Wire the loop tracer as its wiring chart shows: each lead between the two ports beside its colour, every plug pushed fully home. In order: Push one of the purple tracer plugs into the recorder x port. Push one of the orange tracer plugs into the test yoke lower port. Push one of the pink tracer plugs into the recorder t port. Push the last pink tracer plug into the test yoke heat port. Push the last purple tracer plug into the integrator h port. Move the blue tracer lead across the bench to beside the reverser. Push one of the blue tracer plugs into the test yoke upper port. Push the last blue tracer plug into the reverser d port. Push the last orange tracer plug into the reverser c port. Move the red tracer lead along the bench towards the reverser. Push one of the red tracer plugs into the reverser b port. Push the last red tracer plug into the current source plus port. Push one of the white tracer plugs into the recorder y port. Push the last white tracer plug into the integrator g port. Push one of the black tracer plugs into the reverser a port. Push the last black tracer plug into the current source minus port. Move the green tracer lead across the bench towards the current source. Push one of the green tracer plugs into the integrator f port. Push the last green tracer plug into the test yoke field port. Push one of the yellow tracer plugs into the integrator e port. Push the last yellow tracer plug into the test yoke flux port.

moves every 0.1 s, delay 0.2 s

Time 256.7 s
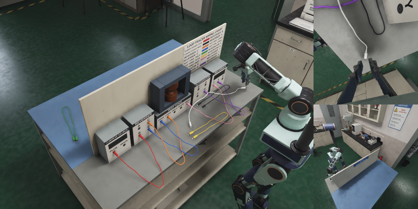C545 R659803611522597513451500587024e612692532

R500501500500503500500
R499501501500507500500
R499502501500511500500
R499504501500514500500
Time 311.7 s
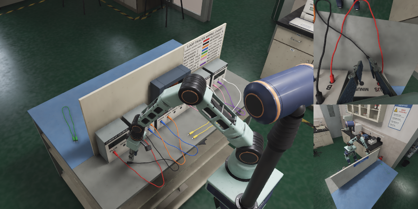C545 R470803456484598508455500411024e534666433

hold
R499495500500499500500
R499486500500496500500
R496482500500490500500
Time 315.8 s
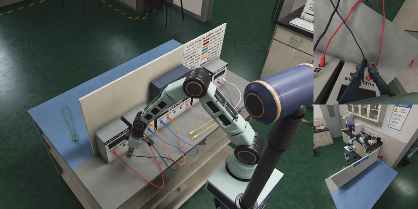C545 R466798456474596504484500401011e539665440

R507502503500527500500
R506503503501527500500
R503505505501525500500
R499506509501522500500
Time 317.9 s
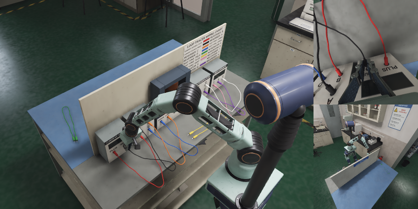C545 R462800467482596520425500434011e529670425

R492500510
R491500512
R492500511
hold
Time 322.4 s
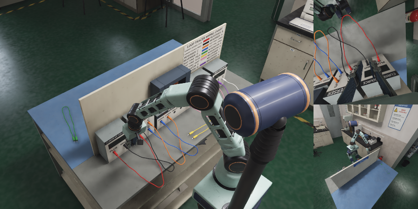C545 R471774453486597519420500440024e537648407

B507537499
B507539499
B507539499
B507539500
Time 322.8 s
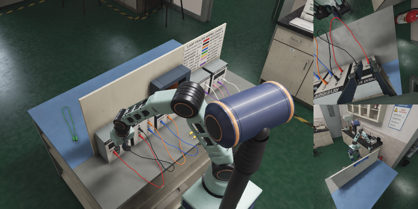C545 R456774444486597519420500441024e524648399

B507538500
B507538499
B507537499
B507535499
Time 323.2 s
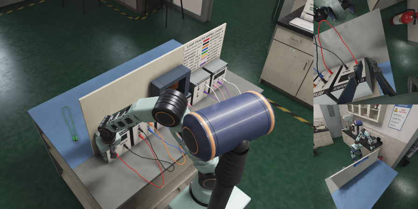C545 R442774435486597519420500441024e510648390

B506533500
B505531500
B505528499
B505526499
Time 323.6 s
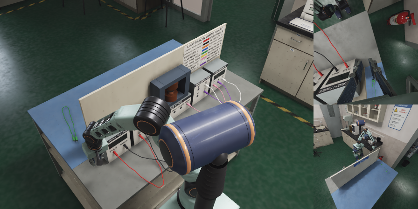C545 R428774427486597519419500441024e497648381

B504523500
B504519500
B503515500
B502512500
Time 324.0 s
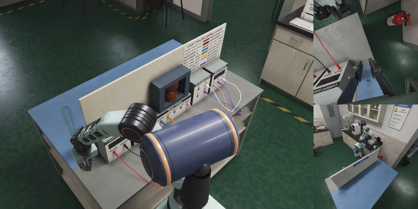C545 R419774420486597519419500441024e487648375

B501509500
B501505500
hold
hold
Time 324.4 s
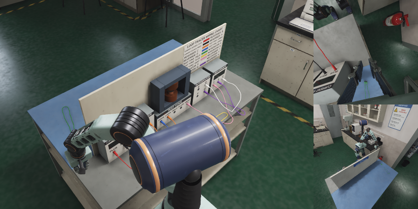C545 R414774417486597519419500441024e482648372

hold
hold
R495504510502501501488
R489507521504502503500
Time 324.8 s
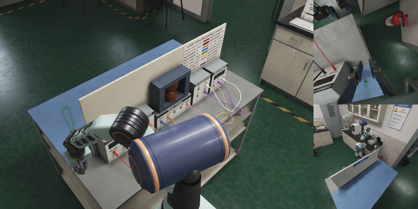C545 R414774417486597519419500441024e482648372

R483512532506504504500
R479514538508505505500
R476516544510505505500
R474516547511505506500
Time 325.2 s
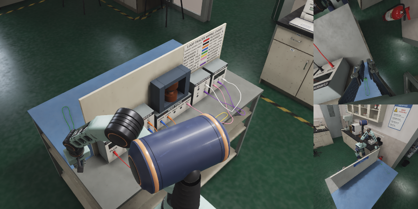C545 R409777425483595525417500444012e476652373

R474517548511505506500
R474518548512506506500
R473518548512506506500
R472517548512505506500
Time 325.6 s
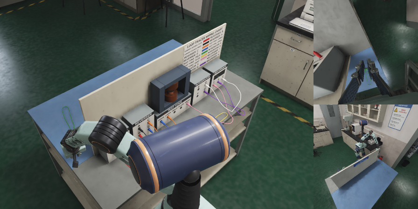C545 R399784445479589539413501450012e463662375

R474517549511505505500
R474518549511505504500
R475519549512504506500
R477520548513503508500
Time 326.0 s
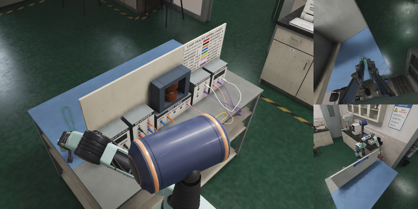C545 R387792466477580555409502458012e448680376

R481519549511502507500
R484517547508500505500
R488514544
R490512539503499502500
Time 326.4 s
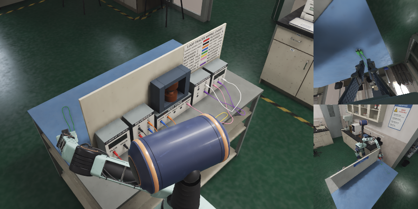C545 R378799484474570567407502463012e439704380

R492508531
R495506523
R497502513500500501500
hold
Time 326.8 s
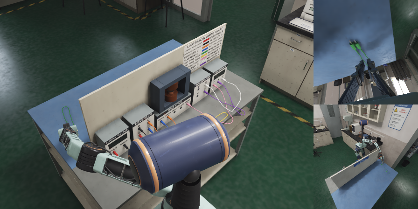C545 R373805504472565571407501463012e439717393

R500500500
R500500500
R500501501
R499506502
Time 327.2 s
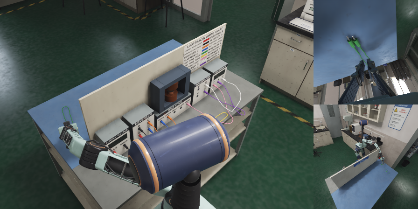C545 R372806507472564571407500463012e440720396

R499511504
R499515504
R500516502
R500514500
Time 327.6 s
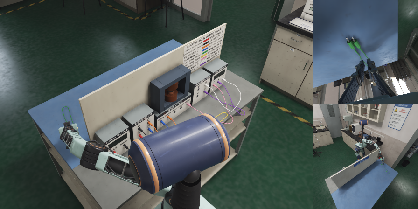C545 R372808508472564571407500463012e440722398

R500510500
R500505500
R500502500
hold
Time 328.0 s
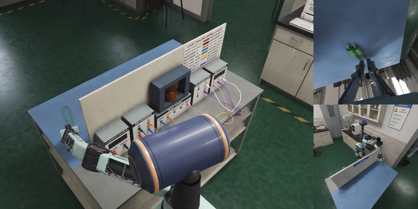C545 R372814508472564571407500463012e441728399

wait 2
R500502500
R500504500
R500505500
R500504500
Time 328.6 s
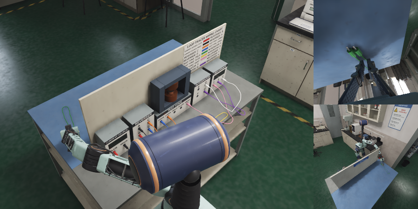C545 R372815508472564571407500463012e441728399

R500505500
R500500500
hold
hold
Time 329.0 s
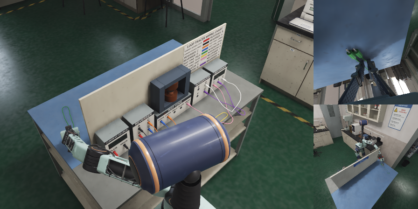C545 R372816508471564571407500463012e441730399

hold
hold
hold
hold
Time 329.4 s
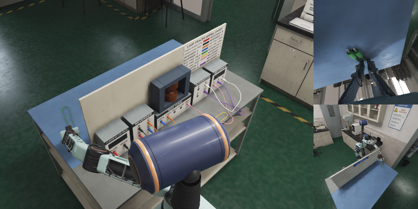C545 R372816508472564571407500463012e441729399

R500501500
hold
hold
hold
R500501500500500500488
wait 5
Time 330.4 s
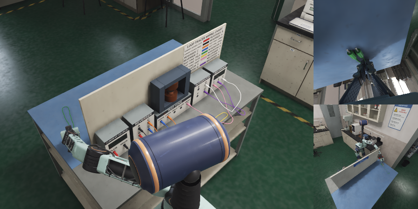C545 R372816508472564571407500463003e441730399

hold
hold
R502490496
R504481489499502499500
R508478477496508498500
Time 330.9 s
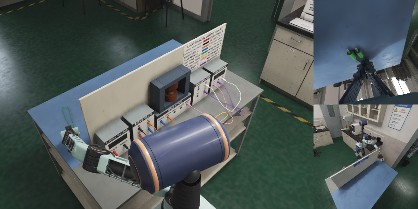C545 R372816508472564571407500463003e441730399

R512483467493513498500
R514488462492517497500
R516492458490519497500
R519495457489520498500
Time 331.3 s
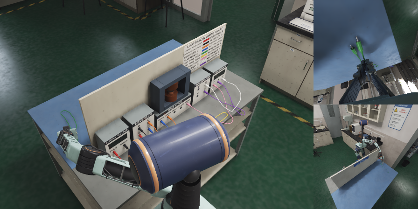C545 R375808499479568570404499472003e438719390

R522496458489519499500
R524496457490519499500
R526497457490518499500
R529498457490518500500
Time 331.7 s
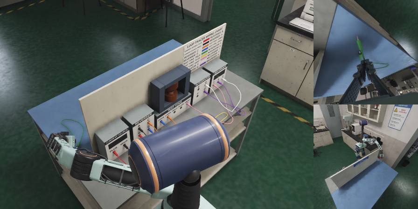C545 R384805479501579561400499502003e437711380

R532499458491517501500
R534499460492517501500
R535499462492517501500
R537500464492517502500
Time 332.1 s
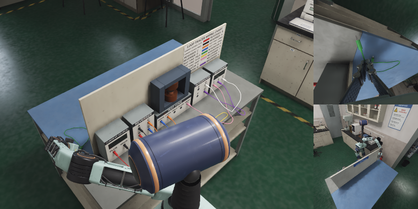C545 R397805461513587548404499527003e438701371

R538500466491517503500
R539500469490517504500
R541500471490517505500
R543501472492517504500
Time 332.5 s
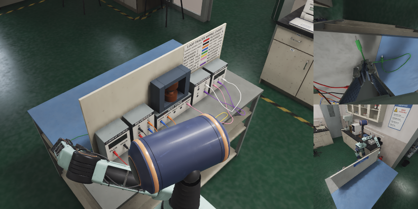C545 R412804445518592534413499550003e442690365

R543501472496515502500
R540503473504511495500
R535503477511507488500
R527504481516503483500
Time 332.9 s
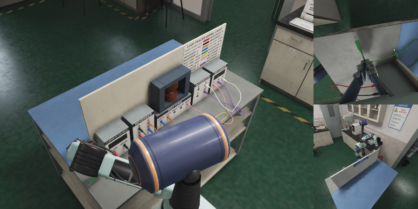C545 R431805433520596522427499568003e449678364

R519505486518500482500
R513506490517498483500
R511509492516498485500
R509514494513498488500
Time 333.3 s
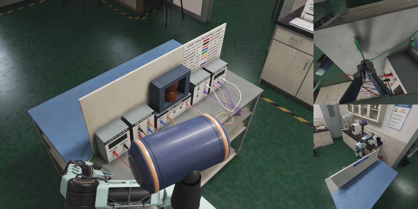C545 R441807425541581542429500570003e446690341

R507517496510498490500
R504517498505499495500
R502515499
R500508500
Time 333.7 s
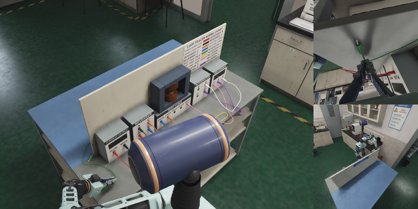C545 R445813423552564556427500568003e444710327

R500503500
hold
hold
R500500500500500499521
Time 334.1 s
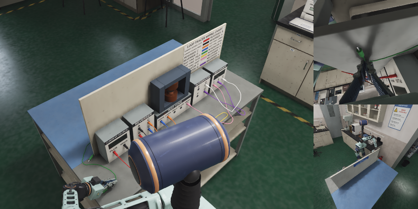C545 R445816423552564556427500568003e444714326

hold
hold
R500500500
hold
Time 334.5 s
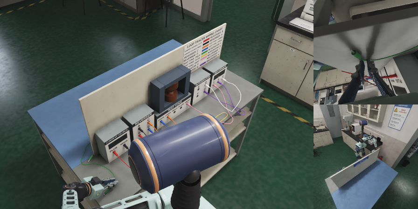C545 R445816423553564556427500568017e444714327

hold
hold
hold
hold
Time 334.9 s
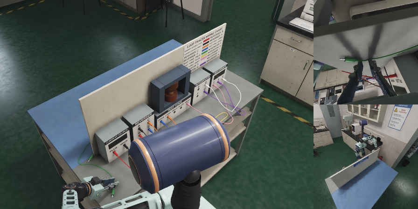C545 R445816423553564556427500568023e444714326

R499490499499497501500
R497480497498493502500
R496479493495486503500
R495483491493480502500
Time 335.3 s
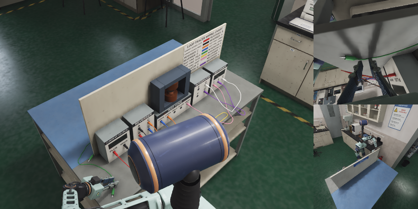C545 R445813423550565557425500566024e444713326

R493486490492476502500
R493488490491475502500
R493490491490475501500
R492491491490475500500
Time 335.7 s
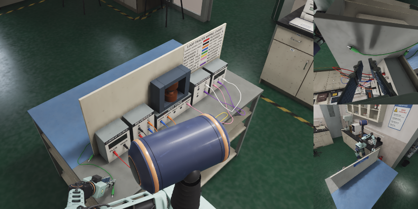C545 R442806419529573562408503540024e452696321

R492491491491475499500
R492490491491474499500
R492491491490475498500
R491491492490475496500
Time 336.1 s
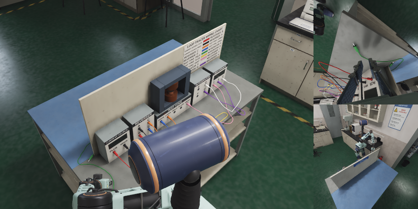C545 R439802415506582557400506502024e460679325

R491491493491475495500
R491491492492476495500
R491491492492475494500
R491491492492474494500
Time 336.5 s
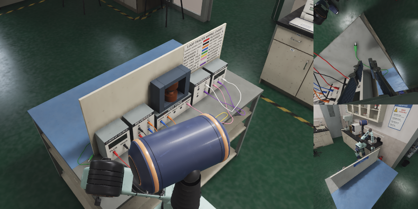C545 R435798411492589545407510464024e467663339

R491491492493474494500
R491492492494475494500
R491493492495474495500
R492494493496473495500
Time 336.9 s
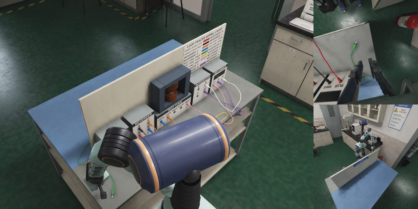C545 R431794407486594531429512430024e474653357

R493495492497473496500
R493496492497474497500
R495498492497473497500
R495499492498473497500
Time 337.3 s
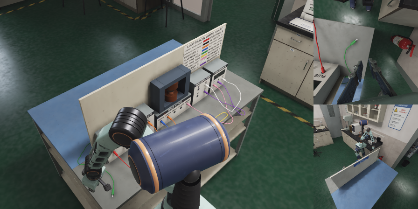C545 R428792404482596520463512408024e481649372

R495499492498473498500
R495500492498473499500
R495501493498473500500
R495502492498472500500
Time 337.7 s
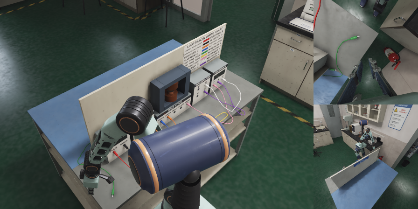C545 R426791401480598509503510401024e485648383

R496502492498473500500
R497502493498473500500
R496502493498472500500
R496503492498472500500
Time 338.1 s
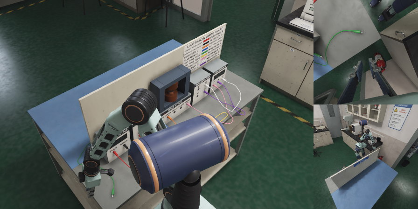C545 R424792397479598499542508410024e488651395

R496503492497473500500
R496503493497473500500
R496503493498473500500
R496503492498473500500
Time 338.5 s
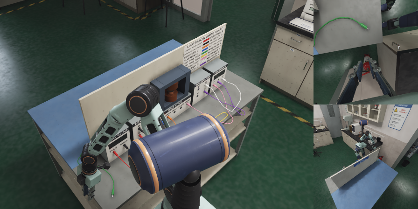C545 R422793394483598487575505435024e490656408

R495503491498473499500
R495502493498473499500
R495502493498474499500
R496502492498474499500
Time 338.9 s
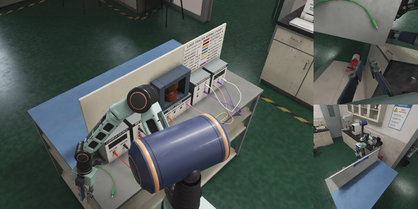C545 R420794391491597479595503470024e489664418

R496503492499477499500
R496502493499481499500
R497501495499485499500
R498501496500488500500
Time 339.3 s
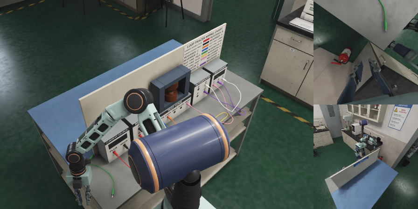C545 R418795388501597475600500506024e485673425

R499501497500493500500
hold
hold
hold
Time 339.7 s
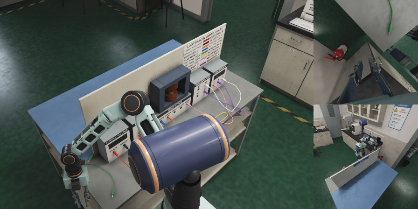C545 R418795386506597475598500521024e482676426

B499499500
B498494500
B496488500
B494481500
B491476500
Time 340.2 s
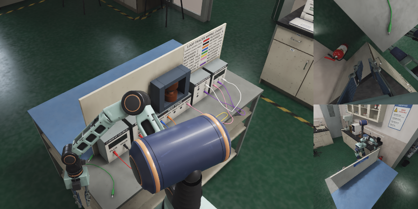C545 R419795387506597475598500521024e483676426

B489471500
B488468500
B488466500
B488465500
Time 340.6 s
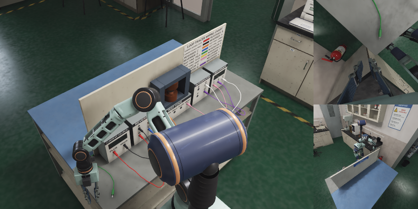C545 R430795391506597475598500521024e492676430

B488466500
B488467500
B489470500
B491474500
